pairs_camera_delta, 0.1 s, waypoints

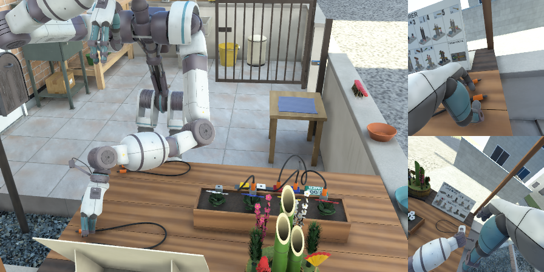R -304 -274 1216, 1 87 49, -19 48 -85, 119, tips 21 -14 152, 30 130 154, 6 130 155. L -407 320 1290, -28 87 41, -22 -47 85, 17, tips 25 -32 133, 25 -85 135, 9 -54 93. Camera 926, -2 -87 -50

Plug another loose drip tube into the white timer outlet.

R: position x=+0 y=-1 z=-1 rotation rx=+0.3 ry=+0.2 rz=-0.2 | L: position x=+0 y=+9 z=+5 grip=+1 thumb thumb_x=+0 thumb_y=+0 thumb_z=+0 index index_x=+0 index_y=+0 index_z=+0 middle middle_x=+0 middle_y=+0 middle_z=+0
